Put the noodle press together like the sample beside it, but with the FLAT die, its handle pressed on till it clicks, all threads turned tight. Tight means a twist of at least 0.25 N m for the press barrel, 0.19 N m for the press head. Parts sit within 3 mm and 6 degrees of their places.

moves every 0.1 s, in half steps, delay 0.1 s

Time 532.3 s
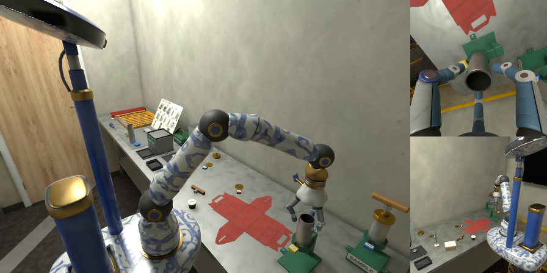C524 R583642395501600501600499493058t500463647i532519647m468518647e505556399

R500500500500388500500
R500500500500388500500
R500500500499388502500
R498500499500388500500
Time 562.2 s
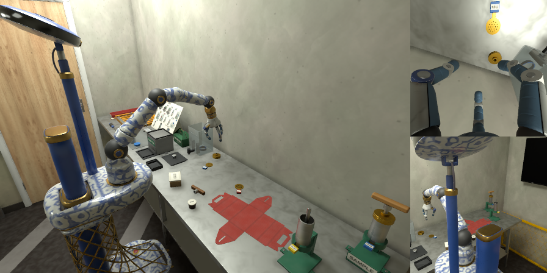C524 R515647584519598510456500590081t500451646i542524647m458524647e435566531

R505598572491466512500
R505600566493470509500
R504592555497474503500
R505582543499478502500
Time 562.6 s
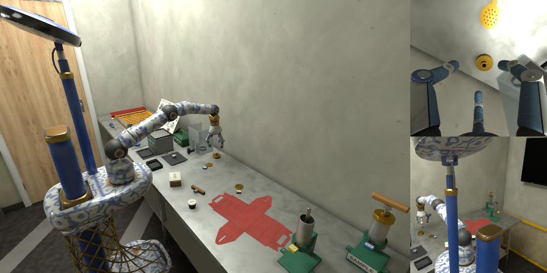C524 R515670600508600505434501575081t500451646i542524647m458524647e448596546

R502560532502484501500
R502544521502492499500
R501520511501496498500
R501506502
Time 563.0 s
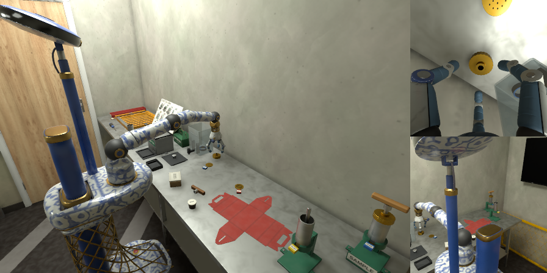C524 R515680604507600506428501570081t500451646i542524647m458524647e449606549

hold
hold
R496514499t500503500i497499500m503499500
R494530498t500502500
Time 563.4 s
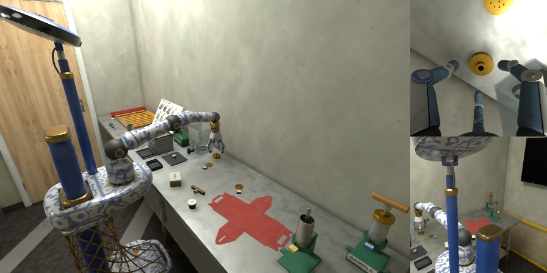C524 R516680604507600506428501569081t500451646i542524647m458524647e449608549

R496538499499500502500t500507499i492495499m508495499
R496536499t500503500i498499500m503498500
R498532499t500505499i494496499m506496499
R498528499t500499500i502501500m499501500
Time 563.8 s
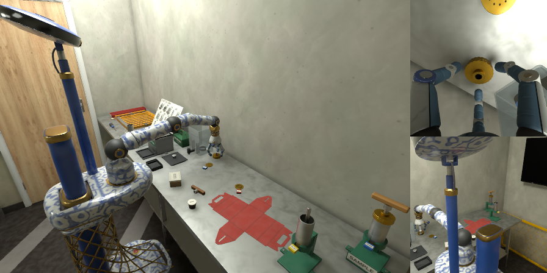C524 R515688604506600505428501569069t500457646i537521646m463521646e449610550

R500518500
Rt500498501
Ri502501501
Rt500502500i498499501m502499500
Rt500508500i493496501m507496500
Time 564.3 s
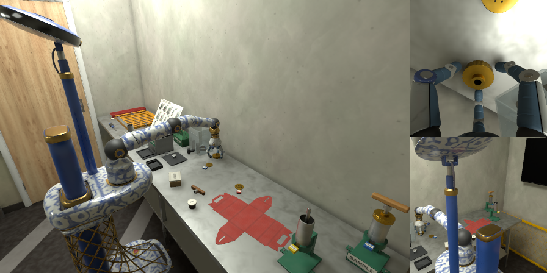C524 R514690604506600505428501569070t500456647i537521646m463522646e450612550

Rt500512500i490495500m510494500
Rt500501500i498499500m502499500
Rt500504499i494497499m506497499
Rt500509497i488493496m512493496
Rt500513496i484491494m516491494
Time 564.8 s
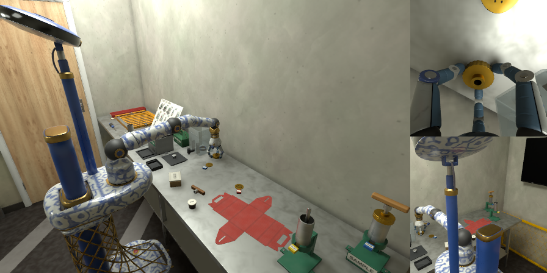C524 R514690604506600505428501569057t500462646i531518646m469518646e450612550

Rm515491495
Rt500511497
Ri486492495
hold
R500494500
R500476500
R501456498503500497500
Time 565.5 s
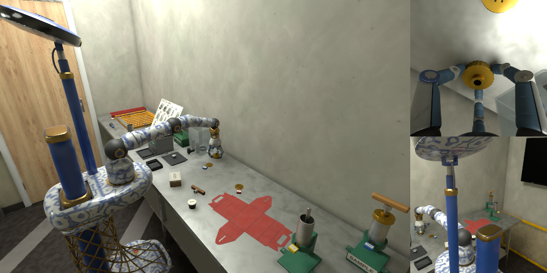C524 R515690604506600505428501569053t500464646i529517646m470518646e450612550

R502446494510498486500
R502444486517496476500
R503444474522494467500
R506444462523494461500
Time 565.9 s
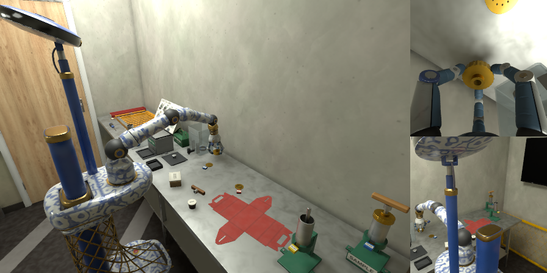C524 R515680603518597514427504568053t500464646i530517646m470518646e445587543

R508446448521492460500
R511446439514492462500
R517444424505490468500
R525446409497490472500
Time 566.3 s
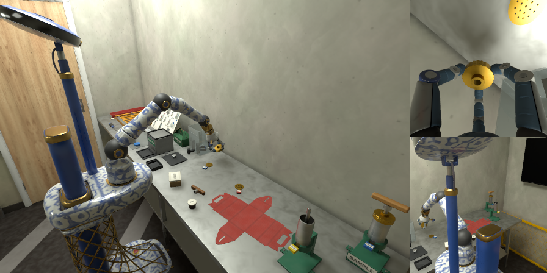C524 R518668592543586528426516565053t500464646i530517646m470518646e437568532

R526458404496492476500
R525474407496494476500
R521490425497496482500
R515500444497498489500
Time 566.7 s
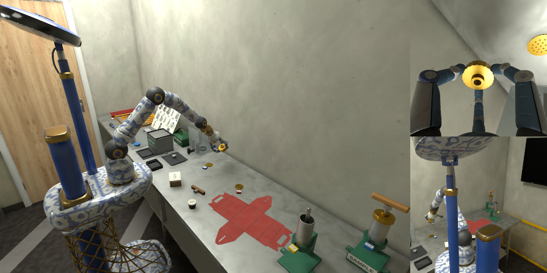C524 R524660575555578529427529561053t500464646i530517646m470518646e434561525

R510502470
R503502490499500498500
hold
hold
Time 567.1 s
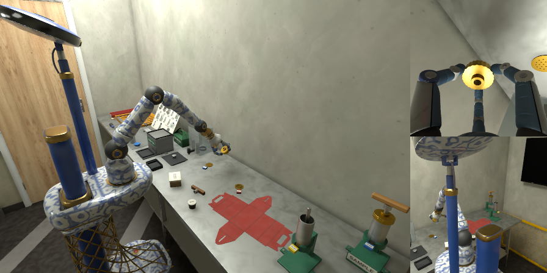C524 R526661567559575528428534560053t500464646i530517646m470518646e434560522

hold
B500497500
Ri485493495m513490495 B500491500
R501498498 B500483500
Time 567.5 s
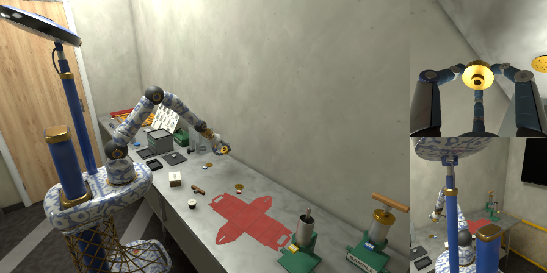C524 R526661567559575528428535560053t500464646i530517646m470518646e434560522

R501498496502500501500 B499477500
B499471500
B499465501
B500459501
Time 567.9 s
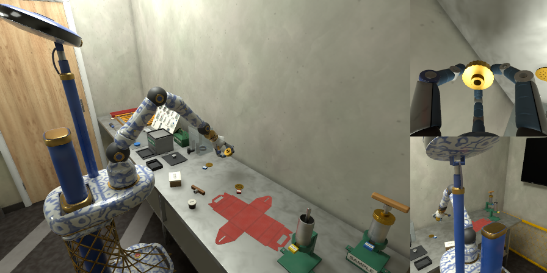C524 R532660558559575529428534560053t500464646i529517646m470517646e439560514

B500454500
B499450500
B499446500
B499443501
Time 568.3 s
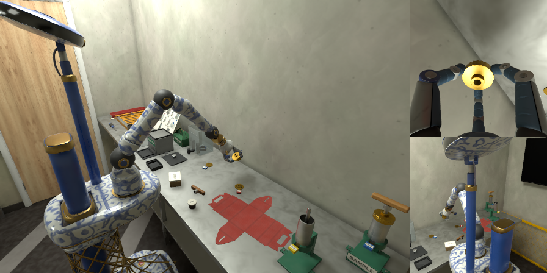C524 R543661542559575529428534560053t500464646i529517646m470517646e450560499

B499441501
B499439501
Rm514492495 B499439500
B499439500
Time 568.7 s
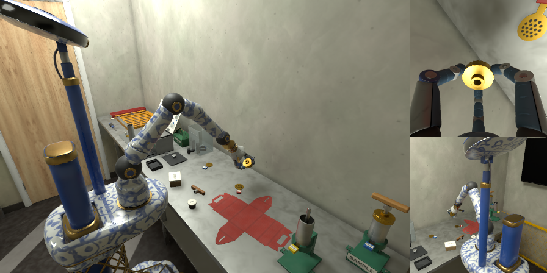C524 R557660522559575529427534560053t500464646i529517646m470517646e464560479

B499440500
B499441501
B499444501
B499447501
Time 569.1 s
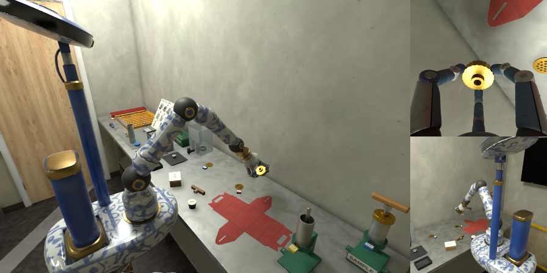C524 R572661502559575529427534560053t500464646i529517646m470517646e478560458

B499451500
B499455500
B499460500
B499466500
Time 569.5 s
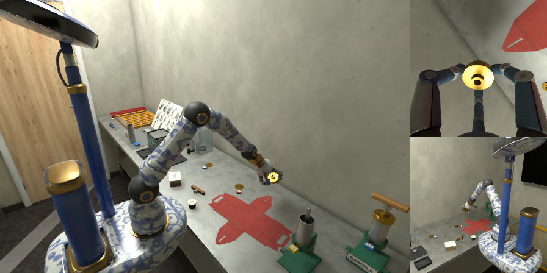C524 R583661485559575529427534560053t500464646i529517646m470517646e490560441

B499472500
B500478500
B500485500
B500492500
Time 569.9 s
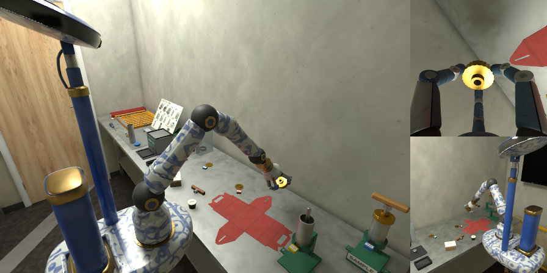C524 R589661476559575529427534560053t500464646i529517646m470517646e497560431

hold
hold
hold
hold
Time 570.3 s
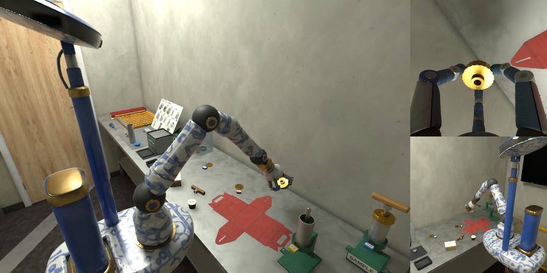C524 R590661475559575529427534560053t500464646i529517646m470517646e498560429

R498484483
R495470464496498501500
R493452442491496504500
R494442430484494504500
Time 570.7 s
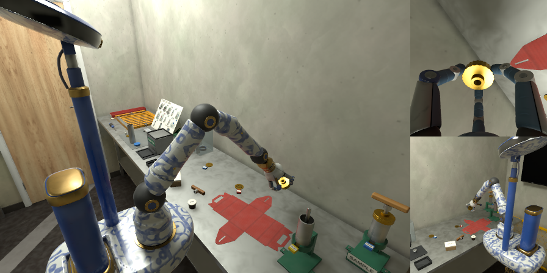C524 R589657470558576528427535558053t500464646i529517646m470517646e497558426

R493432419482492499500
R490430414481490493500
R489430410482490489500
R490430408483490487500
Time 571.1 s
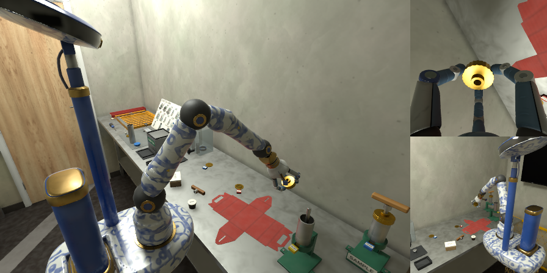C524 R588643453559578522425544549053t500464646i529517646m470517646e490551413

R490432406482490489500
R490434406479490494500
R492438409479492500500
R493440411479492507500
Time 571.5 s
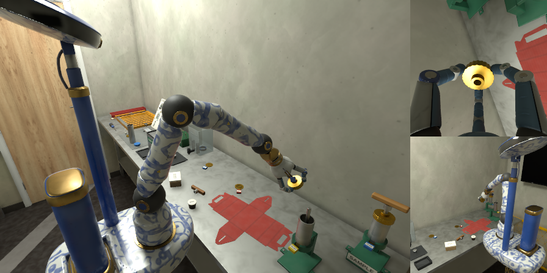C524 R586629434563576515425555536053t500464646i529517646m470517646e479545403

R495446412482490522500
R497450414482488536500
R499458421487488546500
R499466429491488549500
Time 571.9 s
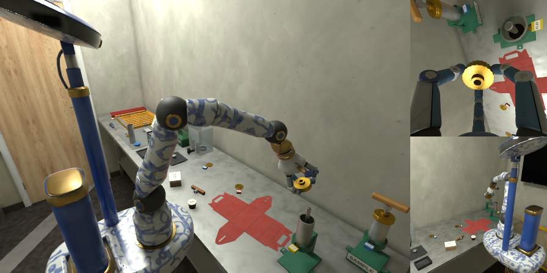C524 R584619416547588509413544523053t500464646i529517646m470517646e476545397

R499474435495488548500
R500482438497490547500
R499494437499492541500
R497506441500494531500
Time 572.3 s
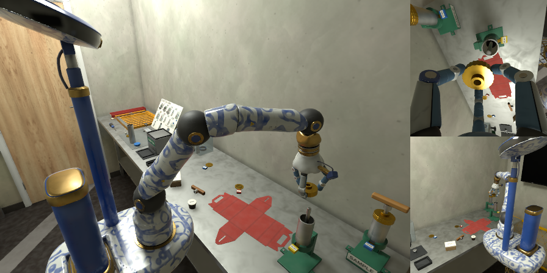C524 R583614400512599509401510514053t500464646i529517646m470517646e495556388

R497518458501498519500
R500528479
R500522494499500502500
hold
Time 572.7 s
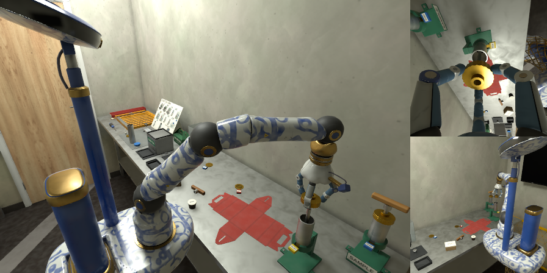C524 R582618394503600509401502512053t500464646i529517646m470517646e499560386

hold
hold
R502512501498500499500
R504524501497500497500
R502520501
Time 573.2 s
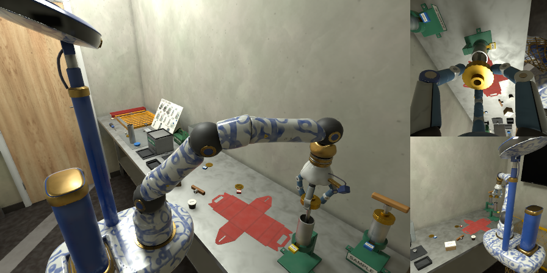C524 R582620394503600508401502512053t500464646i529517646m470517646e499560386

R500506500
hold
hold
R500506500
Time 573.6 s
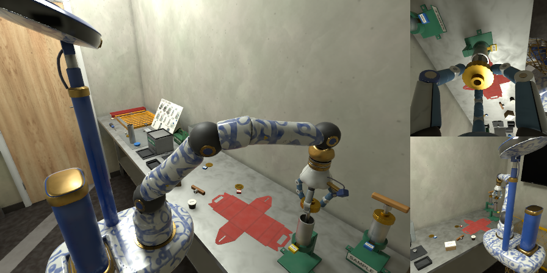C524 R583622395504600508401504512053t500464646i529517646m470517646e499560386

R500514500
R500518500
R500518500
R498518499
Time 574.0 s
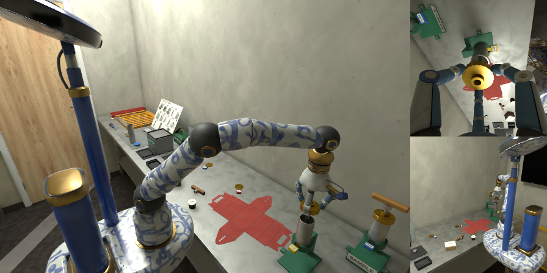C524 R583626395504600508401504512053t500464646i529517646m470517646e499560385

R498522499
R500530500
R500534500
R500532500
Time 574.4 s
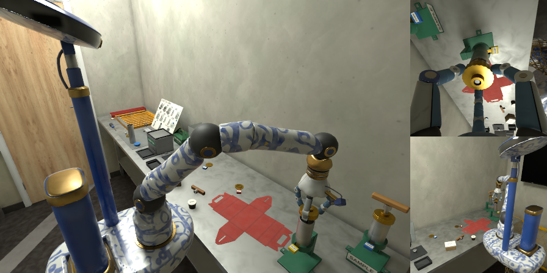C524 R583631395504600508401504512053t500464646i529517646m470517646e499561385

R500524500
R500520500
R500516500
R498510499
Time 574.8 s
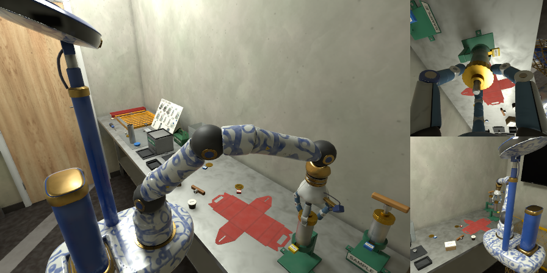C524 R583636395504600508401503512053t500465646i529517646m470518646e500561384

Ri486492496m515490495
hold
hold
R500504500502546501500
R498504499502592501500
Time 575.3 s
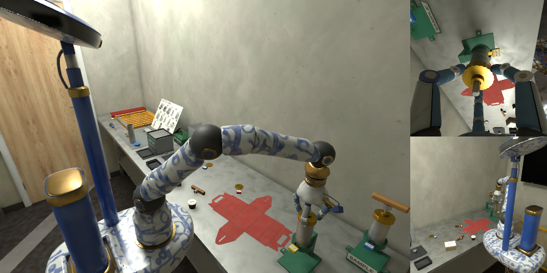C524 R583637395505600508401504515053t500465646i529517646m470517646e500561385

R498504501500614500500
R498504501499616502500
R498504501500616500500
R498504501500616500500
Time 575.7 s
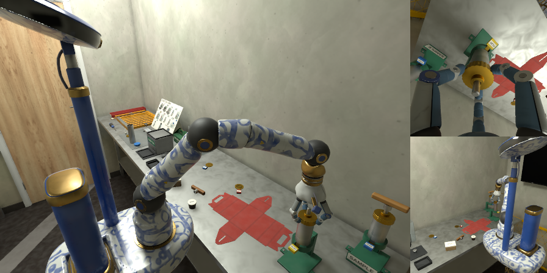C524 R583637395509600503434504575053t500465646i529517646m469517646e498558390

R499504502500618500500
R499504502500618500500
R499504502500618500500
R499504502500616500500
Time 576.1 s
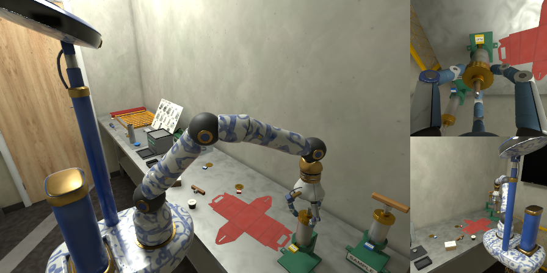C524 R583637395509600496511503599053t500465646i528517646m469517646e498557397

R500504500500616500500
R500502500500616500500
R499504502500618500500
R499504502500618500500
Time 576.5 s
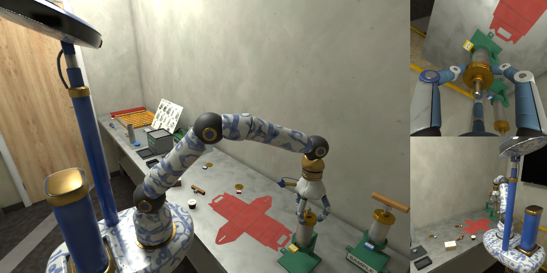C524 R583637395502600491586503550053t500465646i529517646m469518646e503560404

R500504500500616500500
R500504500500616500500
R500504500500618500500
R500502500500618500500t500509498i488492496m515491495
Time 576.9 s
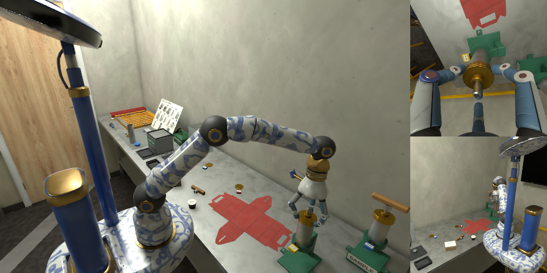C524 R583637395495600494595503470053t500465646i529518646m469518646e507564407

R500504500500616500500
R498504499500616500500
R498504499500616500500
R498504499499616502500
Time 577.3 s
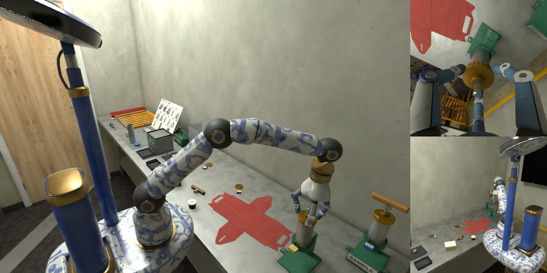C524 R583637395492600500551504414053t500465646i530517646m470518646e509566408

R498504499499616502500i486494496m513491495
R498504499500618500500
R498504499498618499500
R498504499500616500500
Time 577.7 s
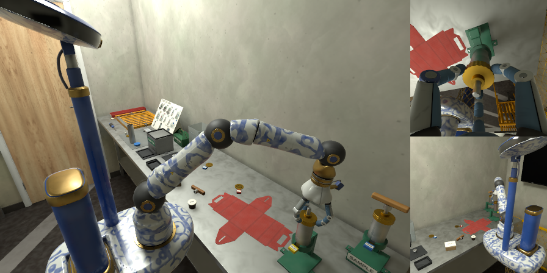C524 R583637395494600506471504404053t500465646i530517646m470518646e509566410

R498502499500616500500
R498502499500616500500
R498504501499616502500
R496502501500614500500
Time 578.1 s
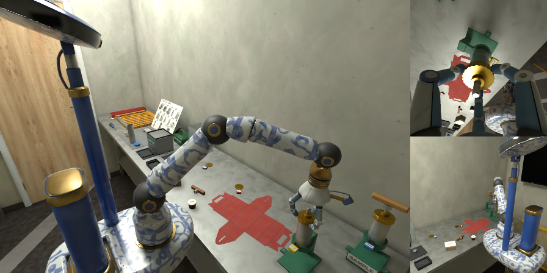C524 R583637394500600509410504457053t500465646i529517646m470518646e507564414

R498502501500592500500
R498502501500568500500
R498504499499556502500e506516539
R496506499499554502500e525550582
